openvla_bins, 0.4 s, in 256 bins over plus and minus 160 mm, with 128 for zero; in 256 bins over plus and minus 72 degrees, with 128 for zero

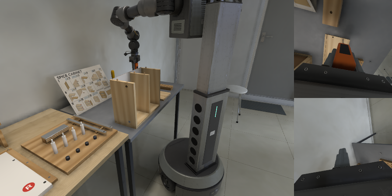R 363 -680 1639, -65 34 68, 48 88 2, 0. L -107 -262 1426, 2 91 40, 48 -37 80, 42. Base. Camera 1279, -3 -91 -40

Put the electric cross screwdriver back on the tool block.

128 128 128 128 128 128 1 72 105 112 128 127 128 75 128 128 128
